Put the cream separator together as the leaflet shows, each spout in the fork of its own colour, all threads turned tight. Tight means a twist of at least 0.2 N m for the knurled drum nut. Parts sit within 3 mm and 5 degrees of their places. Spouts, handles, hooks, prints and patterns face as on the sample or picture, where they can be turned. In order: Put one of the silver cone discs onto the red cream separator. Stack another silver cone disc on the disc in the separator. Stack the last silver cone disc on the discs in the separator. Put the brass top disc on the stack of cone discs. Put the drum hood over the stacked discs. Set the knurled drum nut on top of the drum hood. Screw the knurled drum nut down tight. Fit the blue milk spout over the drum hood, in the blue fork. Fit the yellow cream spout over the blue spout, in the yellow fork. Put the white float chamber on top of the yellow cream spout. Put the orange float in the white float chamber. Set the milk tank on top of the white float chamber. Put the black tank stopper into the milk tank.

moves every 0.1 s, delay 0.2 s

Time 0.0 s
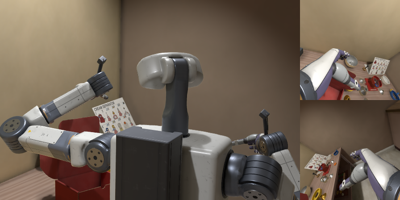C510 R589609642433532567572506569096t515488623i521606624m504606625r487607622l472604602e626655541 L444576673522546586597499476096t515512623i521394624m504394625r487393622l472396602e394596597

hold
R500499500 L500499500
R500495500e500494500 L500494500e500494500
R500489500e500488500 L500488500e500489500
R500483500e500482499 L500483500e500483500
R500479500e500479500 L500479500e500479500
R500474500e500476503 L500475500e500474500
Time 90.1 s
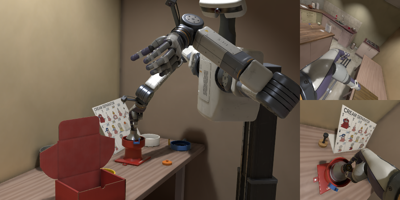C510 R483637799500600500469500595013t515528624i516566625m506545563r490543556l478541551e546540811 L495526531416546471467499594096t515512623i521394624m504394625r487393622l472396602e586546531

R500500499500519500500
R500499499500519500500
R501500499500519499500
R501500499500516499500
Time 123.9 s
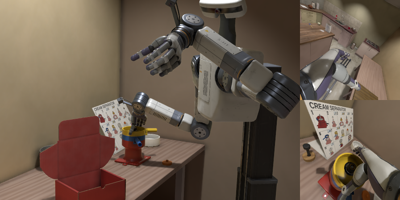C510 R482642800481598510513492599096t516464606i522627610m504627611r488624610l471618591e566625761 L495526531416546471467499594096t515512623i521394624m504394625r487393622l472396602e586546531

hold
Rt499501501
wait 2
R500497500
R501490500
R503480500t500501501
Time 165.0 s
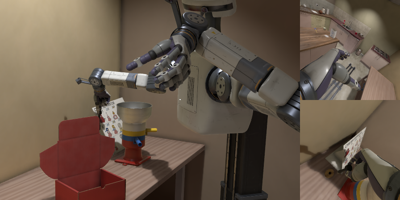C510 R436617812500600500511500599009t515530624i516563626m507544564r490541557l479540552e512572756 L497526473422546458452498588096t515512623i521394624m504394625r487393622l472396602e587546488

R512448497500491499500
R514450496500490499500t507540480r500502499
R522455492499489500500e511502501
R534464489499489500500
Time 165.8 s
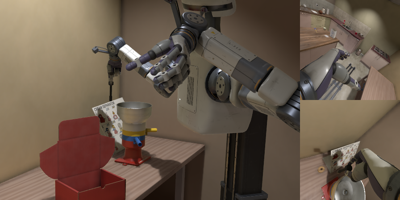C510 R454579808499600500482500598009t515530624i515563626m507545562r490543556l478541551e523576757 L497526473422546458452499588096t515512623i521394624m504394625r487393622l472396602e587546488

R547504484499491499500
R541507486499493500500
R526516491499495500500
R512525496
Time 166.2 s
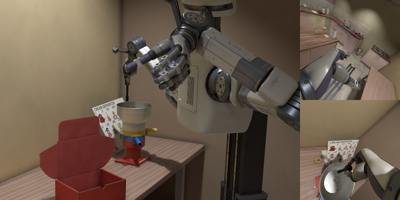C510 R478579801500600500467500594009t515530624i515563626m507545562r490543556l478541551e540589751 L497526473422546458452498588096t515512623i521394624m504394625r487393622l472396602e587546488

R502529499
R500529500
R500526500
R500520500
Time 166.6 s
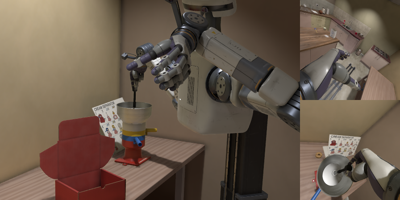C510 R483587799500600500464500593009t515530624i515563626m507545562r490543556l478541551e544595747 L498526473422546458452498588096t515512623i521394624m504394625r487393622l472396602e587546488

R500510500
R500503500
hold
hold
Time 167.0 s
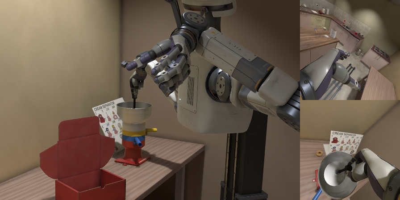C510 R483595799500600500464500593009t515530624i515563626m507545562r490543556l478541551e546599743 L498526473422546458452498588096t515512623i521394624m504394625r487393622l472396602e587546488

hold
R499505500501500500500
R498510500e505503496
R498513500e506504495
R499512501
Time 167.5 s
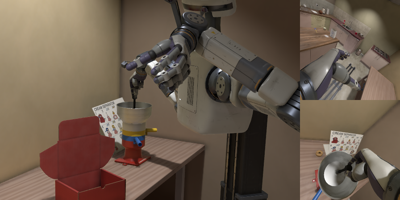C510 R483597799500600500464500593009t515530624i515563626m507545562r490543556l478541551e547600742 L497526473422546458452499588096t515512623i521394624m504394625r487393622l472396602e587546488

R500512501
R501514500500500500500
R501516501
R500516501
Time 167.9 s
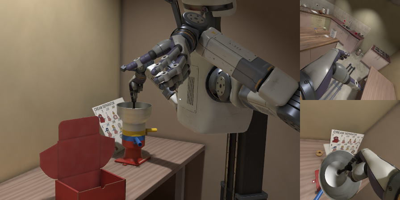C510 R482600799500600501464499593009t515530624i515563626m507545562r490543556l478541551e548600741 L498526473422546458452498588096t515512623i521394624m504394625r487393622l472396602e587546488

hold
R500508501
hold
hold
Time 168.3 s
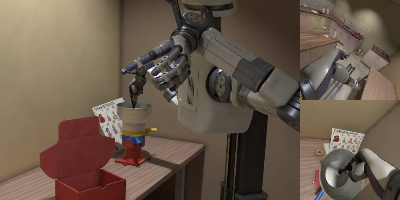C510 R482603799499600502464498593009t515530624i515564626m507545562r490543556l478541551e549602740 L498526473422546459452498588096t515512623i521394624m504394625r487393622l472396602e587546488

hold
R500511501
R501513500
R501513500t505540480
hold
R500510502
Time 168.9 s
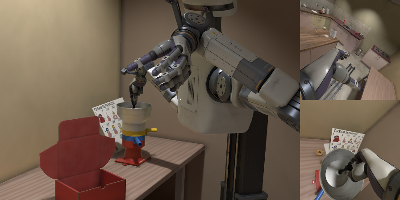C510 R482603799499600502464498593009t515531624i515564626m507545562r490543556l478541551e549602739 L498526472422546459452498588096t515512623i521394624m504394625r487393622l472396602e587546488

R500507502t504531487i507466485
R500504502t501511497i502488497
R500502501t500499500i500501500
R500502501t500498500i500503500
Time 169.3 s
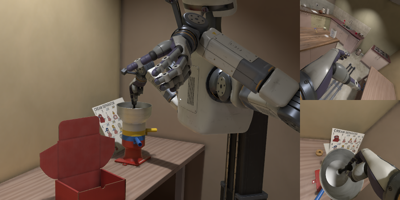C510 R482603799499600502464498593009t515530624i515564626m507545562r490543556l478541551e549602739 L498526473422546459452498588096t515512623i521394624m504394625r487393622l472396602e587546488

Rt500496500i500505500
R500501500t500490500i500510499m500499505r500498504l500500503
R500498500t500490500i500508499m500498507r500499503l500499503
R500492500t500494500i500504499m500499508r500498507l501498506
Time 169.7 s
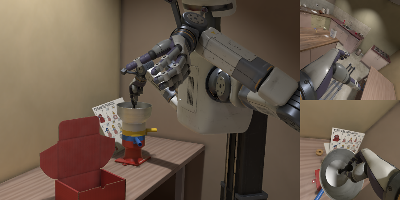C510 R482603799500600501464499593014t515527624i515568626m507545562r490543556l478541551e549602740 L497526473422546458452499588096t515512623i521394624m504394625r487393622l472396602e587546488

R500485500t500499500i500499500m499500506r500499504
R502475499m499500505r500500504l500500503
R506469499499500502500r500500502l500500502
R521475497497499506500m500500502r500500502
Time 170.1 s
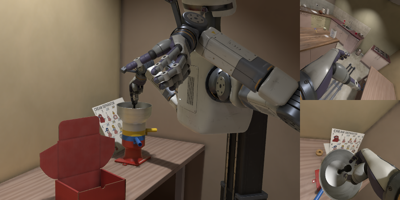C510 R482600799500600501464499593025t515519624i515574625m507544571r490541562l479539557e548601741 L497526473422546458452499588096t515512623i521394624m504394625r487393622l472396602e587546488

R537486496495499511500e515509488
R549496495494499513500r500500501l501500501e523515480
R553501494494498514500r500499501e534511476
R553504494494498514500e544505474
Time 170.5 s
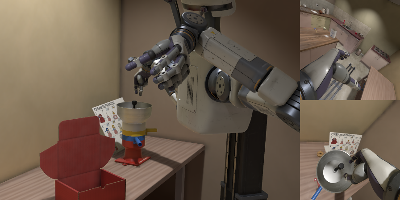C510 R490591798492600497463500593024t515520624i515574625m506543574r490541564l478539559e549601741 L497526473422546458452499588096t515512623i521394624m504394625r487393622l472396602e587546488

R551503494494498514500r500499501e540504474
R547503494494498514500e533502476
R541503495494499512500e526501479
R531502497496499509500e517501485
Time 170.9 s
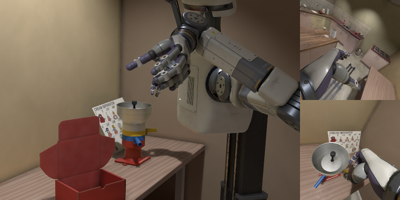C510 R513591795470594487460500592024t515520624i515574625m506543574r490540566l479539559e568604728 L498526473422546459453498588096t515512623i521394624m504394625r487393622l472396602e587546488

R519502498497499506500
R509501499
hold
hold
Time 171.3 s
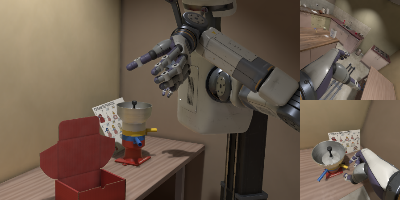C510 R524592794459589481459501591024t515520624i515574625m506543574r490540566l479539559e573605724 L498526473422546458452498588096t515512623i521394624m504394625r487393622l472396602e587546488

hold
hold
hold
hold
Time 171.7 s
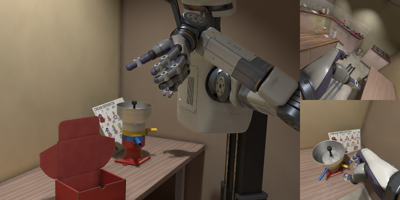C510 R525592794459589480459501591024t515520624i515574625m506543574r490540566l479539559e573605724 L497526473422546458452498588096t515512623i521394624m504394625r487393622l472396602e587546488

hold
hold
hold
hold
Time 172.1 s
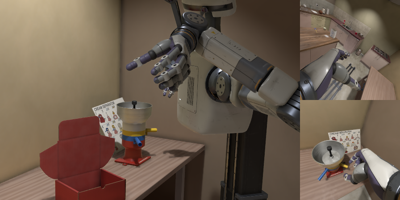C510 R525592794459589480459501591024t515520624i515574625m506543574r490540566l479539559e573605724 L497526473422546458452499588096t515512623i521394624m504394625r487393622l472396602e587546488

hold
hold
hold
hold
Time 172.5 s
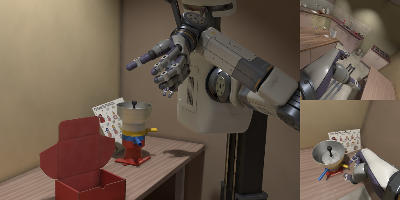C510 R525592794459589480459501591024t515520624i515574625m506543574r490540566l479539559e573605724 L497526473422546458452499588096t515512623i521394624m504394625r487393622l472396602e587546488

done
